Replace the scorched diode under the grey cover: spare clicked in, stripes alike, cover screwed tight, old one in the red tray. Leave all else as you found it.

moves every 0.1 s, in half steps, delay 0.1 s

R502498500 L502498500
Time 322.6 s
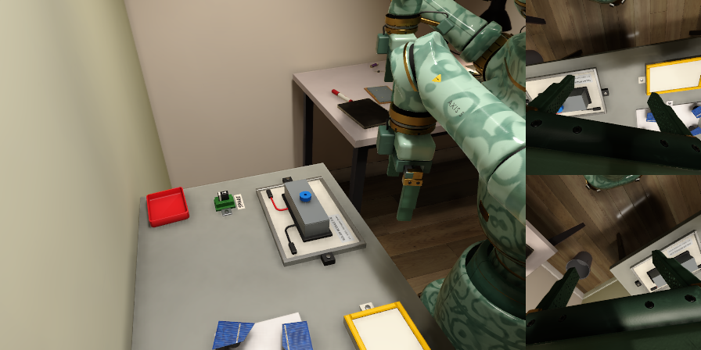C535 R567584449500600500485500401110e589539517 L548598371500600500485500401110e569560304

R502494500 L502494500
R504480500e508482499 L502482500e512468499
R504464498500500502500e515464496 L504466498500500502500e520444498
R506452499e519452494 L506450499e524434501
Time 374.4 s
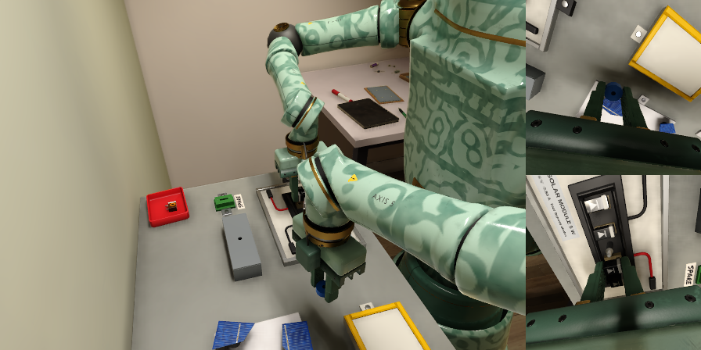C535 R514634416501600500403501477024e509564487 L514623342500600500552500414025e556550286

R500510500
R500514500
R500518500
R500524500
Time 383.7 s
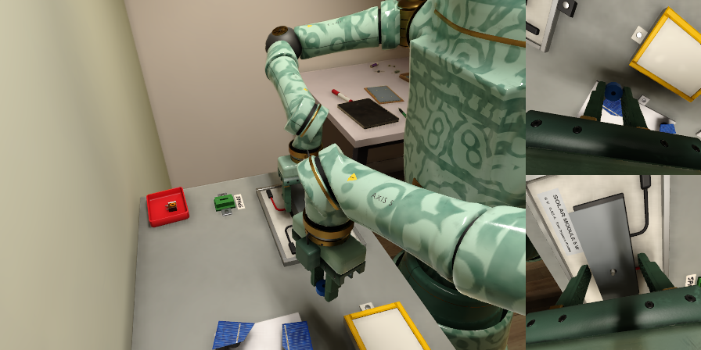C535 R515633410500600499403500477071e507562482 L514623344500600500552500415025e554550287

R489440525 L500498568500494500500
R478442550 L500498585500494500500
R465462574 L501498593500492500500
R459482590 L500498597500492500500
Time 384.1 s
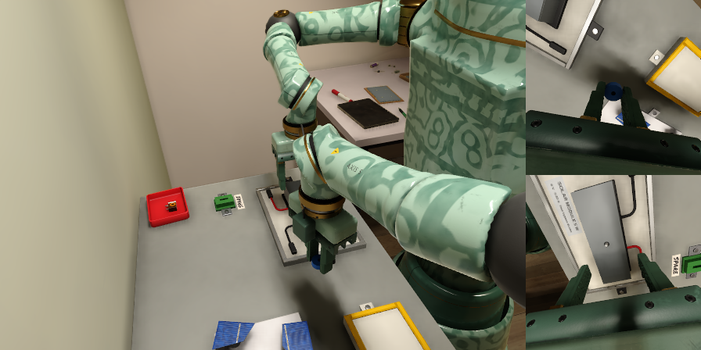C535 R509622423500600499403500477071e509554492 L514622364500600499557499418025e543549299

R456490595 L500498599500492500500
R456490593 L500498597502492500500
R454488593 L500498597502492500500
R454490593 L501498595502492502500
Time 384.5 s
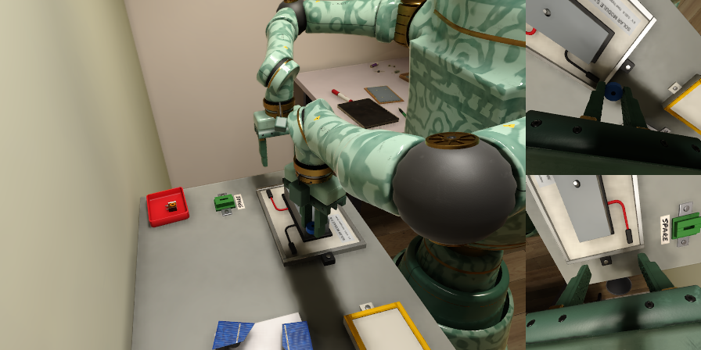C535 R498620443500600500403500477071e518551510 L513622385500600500562500422025e532547317

R457490591500502500500 L500498597500492502500
R462490582 L499498593500492500500
R470492561500500500500 L499500589502494500500e482510580
R481496538 L499506574502494500500
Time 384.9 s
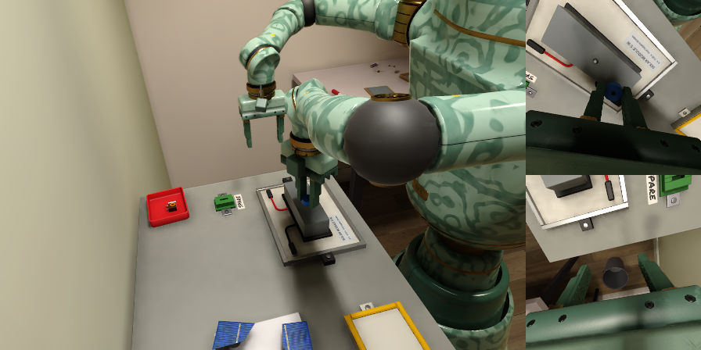C535 R491618458500600499403500477071e526549521 L513622403500600499566499425025e526547336

R492498517 L501516544
L500520518
L502514504
hold
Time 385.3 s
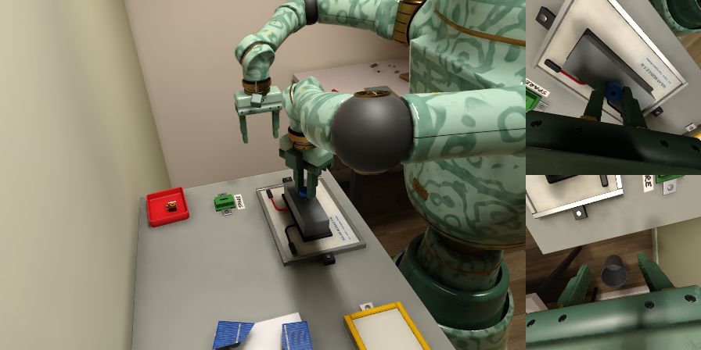C535 R490618460500600499403500477071e527549522 L513626410500600500567500426025e525550342

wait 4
L500498498
hold
hold
L502502500
L502504500
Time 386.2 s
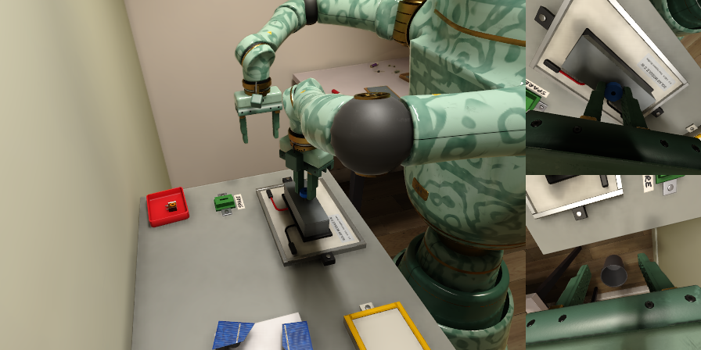C535 R490618460500600500403500477071e527549522 L513626409500600500567500426025e525550342

L500506500
L500506500
L502506500
L502506500
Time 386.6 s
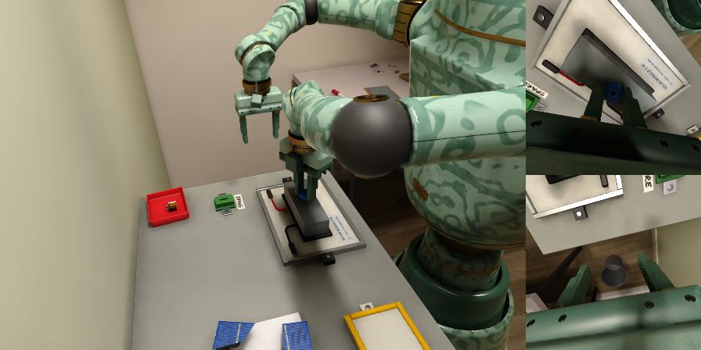C535 R490618460500600500403500477071e527549522 L513627410500600500567500426025e525551342

hold
hold
L502500500500530500500
L502500500500562500500
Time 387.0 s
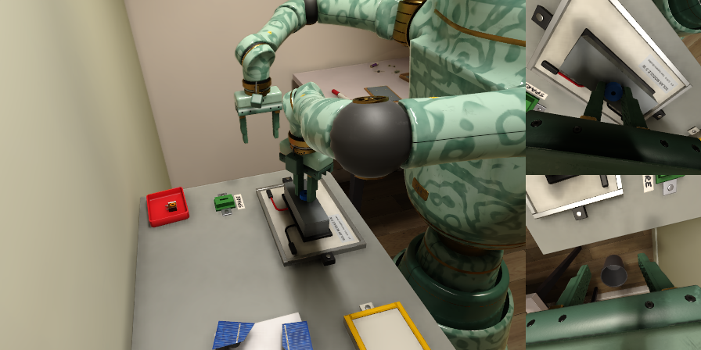C535 R490618460500600500403500477071e527549522 L513628410500600500560500420025e525552342

L502500500500590500500
L502500500500610500500
L502500500502618500500
L502500500502618500500e505538491
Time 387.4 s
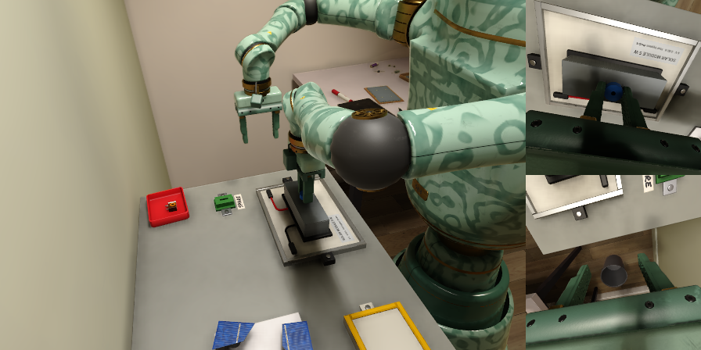C535 R490618460500600500403500477071e527549522 L513628410500600500499500400025e526558341

L502500500502618500500
L502500500502620500500
L502500500502620500500
L502498500502618500500
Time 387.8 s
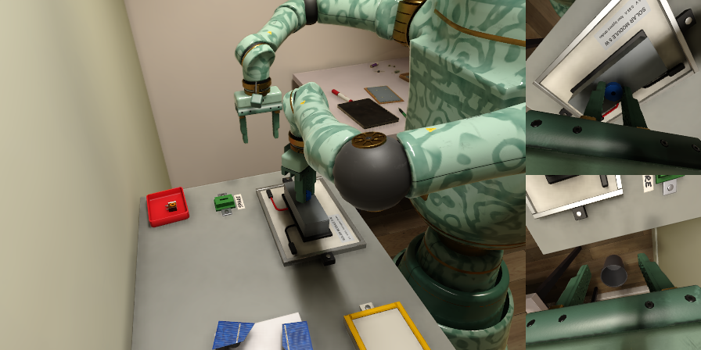C535 R490618460500600500403500477071e527549522 L513628409500600499415499447025e527564340

L502498500502618500500e506536497
L502498500500618500500
L502498500500620500500
L502498500502620500500
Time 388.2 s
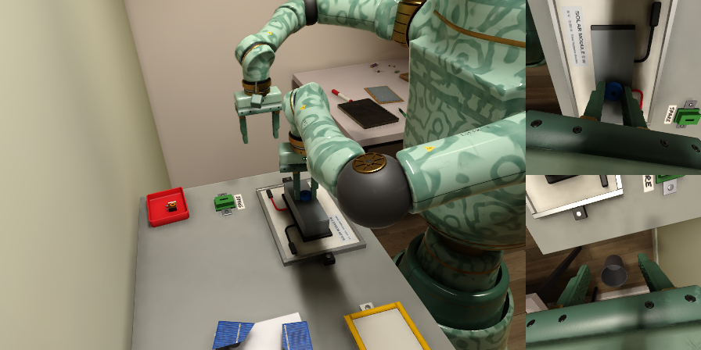C535 R490618460500600500403500477071e527549522 L513628409500600499406500534025e528571340

L502498500502618500500e510532499
L502498500500620500500
L502498500500620500500
L502498500500620502500
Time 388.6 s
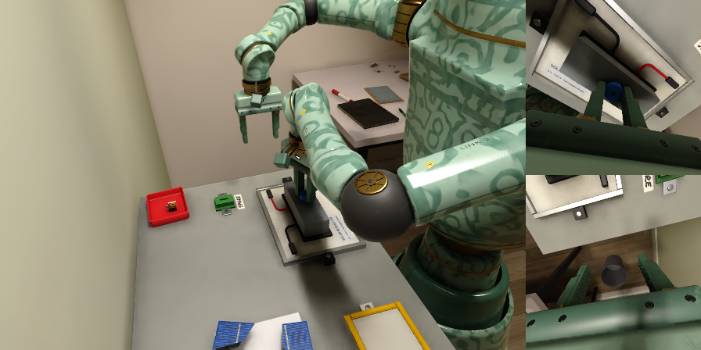C535 R490618460500600500403500477071e527549522 L513628409500600499457501590025e530577340

L502496500500620502500e514532504
L502496500500620500500
L502496500500618502500
L500496500502618502500
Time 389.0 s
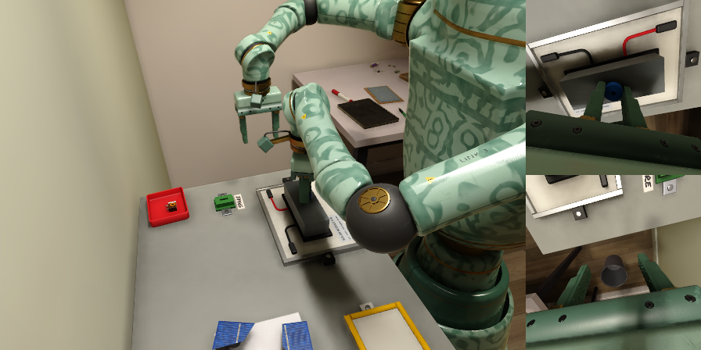C535 R490618460500600500403500477071e527549522 L513628409500600499543501590025e533583341

L500496498500620502500e513530508
L500496498500620502500
L500496498500614502500
L500496498500596502512
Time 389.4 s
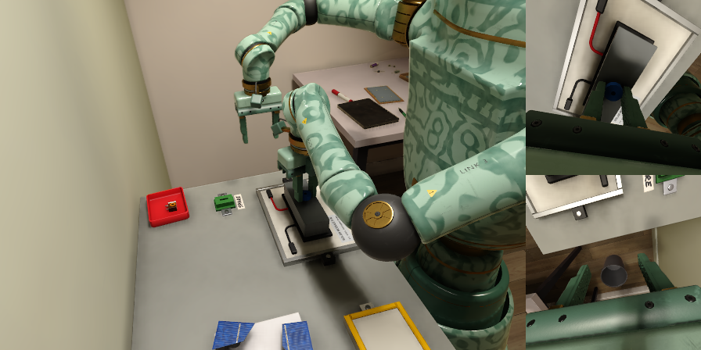C535 R490618461500600500403500477071e527549522 L513629409500600499599500512025e535589343

L500496498502532502500
L502498500502462500500e498496498
L502500500500414500500
L502500500500392500500
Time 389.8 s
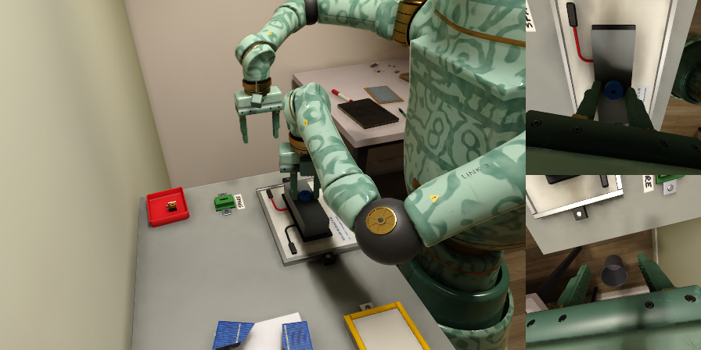C535 R490618460500600500403500477071e527549522 L513628409500600500596500526037e535588343

L500498500500384498500e487474492
L502498500500382498500
L502500500500382498500
L500500500500382500500e489474493
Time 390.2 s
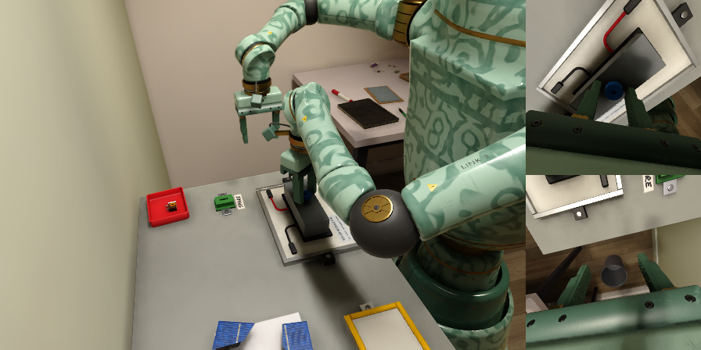C535 R490618460500600500403500477071e527549522 L513628409500600500541500591037e532582341

L500498500500380500500
L502498500500382498500
L502500500500382498500e493476495
L500500500500380500500
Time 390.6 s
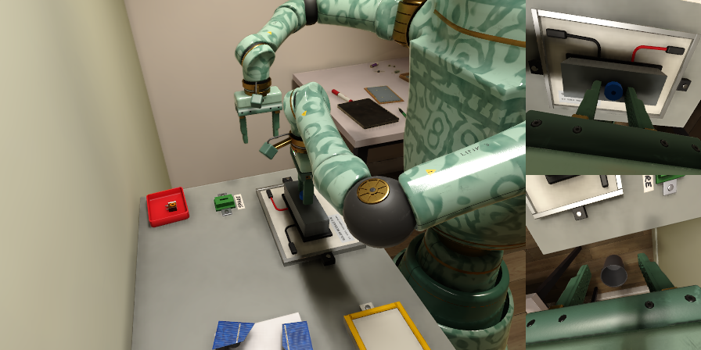C535 R490618460500600500403500477071e527549522 L513628409500600500464500593037e530576340

L500498500500382500500
L502498500500382500500
L502500500500380498500e494476497
L502500500502382498500
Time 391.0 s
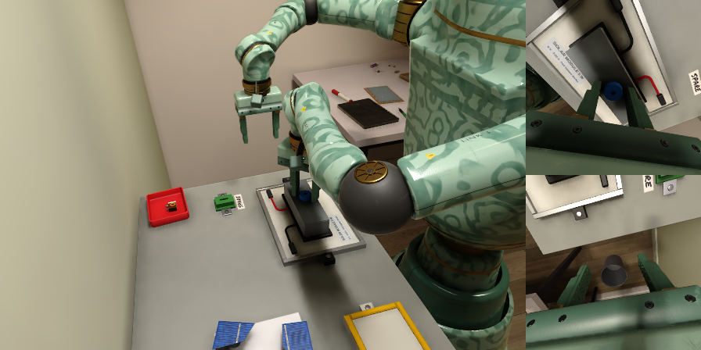C535 R490618460500600500403500477071e527549522 L513628409499600499405500530037e528570340

L500498498500382500500
L500498498500382500500
L502498500500382498500e494474501
L502500500500380498500
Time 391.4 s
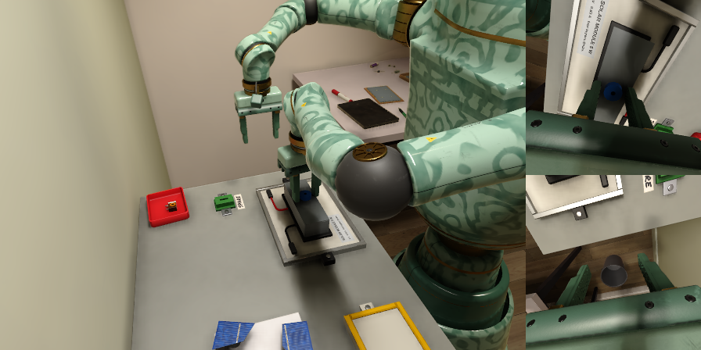C535 R490618460500600500403500477071e527549522 L513628409499600500416499445037e527563340

L500500500500380500500
L500498500500380500500
L502498500500382500500e498474504
L502498500500382500500
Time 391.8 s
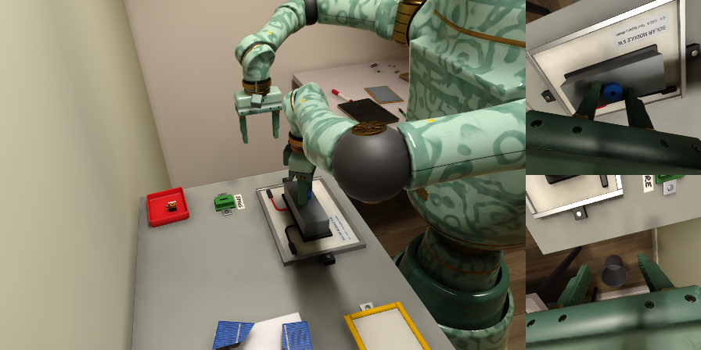C535 R490618460500600500403500477071e527549522 L513628409500600500491500400037e526557341

L502500500500386500500
L500500500500398500500
L500498500502438500500
L502498500502478500500
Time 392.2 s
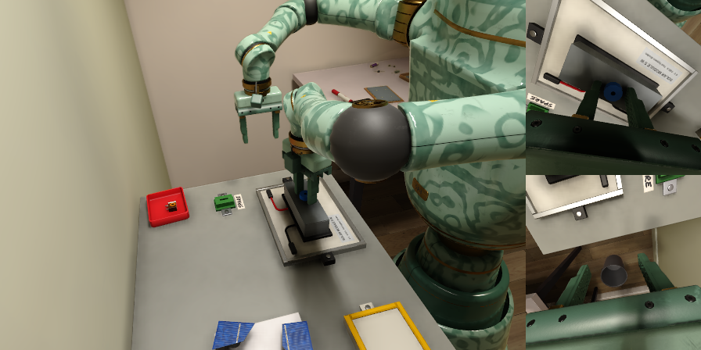C535 R490618460500600500403500477071e527549522 L513628410500600500564500424037e525551342

hold
hold
hold
hold
L500498500500530500480
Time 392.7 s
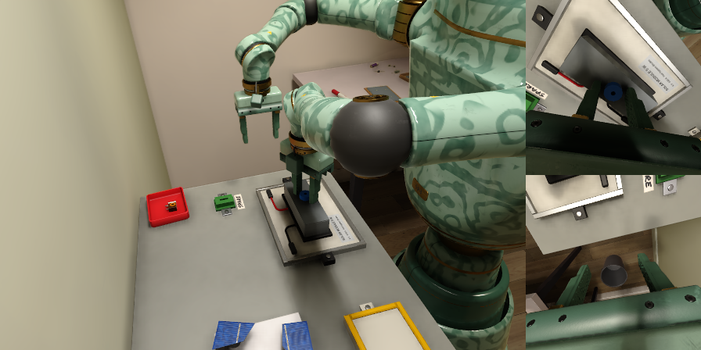C535 R490618460500600500403500477071e527549522 L513628410500600500567500426037e525551342

L500498500500562500500
L502500498500590500500
L502500500500610500500e503536492
L502500500500616500500
